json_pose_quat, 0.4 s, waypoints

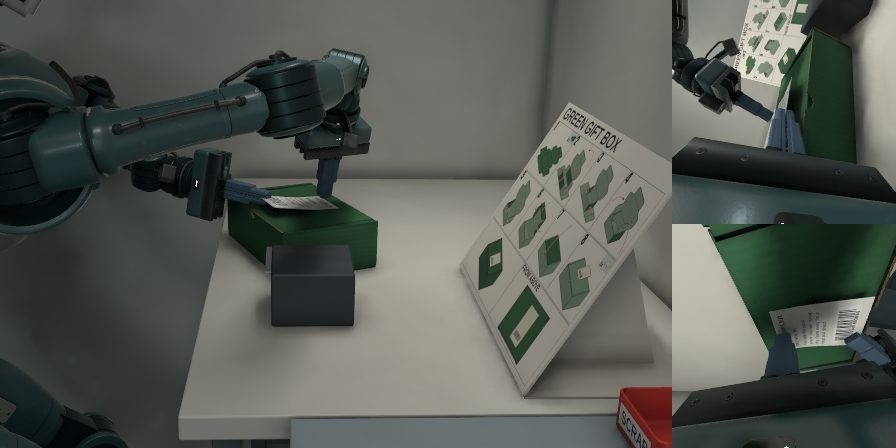R 538 -3 102, 0 30 -95, -100 -3 -1, 0. L 439 24 92, 70 -70 -12, -17 0 -98, 0. Base. Camera -55 -1264 487, 42 86 -30, 90 -43 2
{"right": {"position": [0.538, -0.003, 0.102], "rotation": [0.107, -0.708, 0.690, 0.106], "gripper": 0.000}, "left": {"position": [0.439, 0.024, 0.092], "rotation": [0.214, -0.328, 0.674, -0.626], "gripper": 0.000}, "base": [0.000, 0.000, 0.000]}

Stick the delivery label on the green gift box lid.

{"right": {"position": [0.537, 0.000, 0.088], "rotation": [0.108, -0.708, 0.689, 0.110]}, "left": {"position": [0.440, 0.024, 0.096], "gripper": 0.013}}
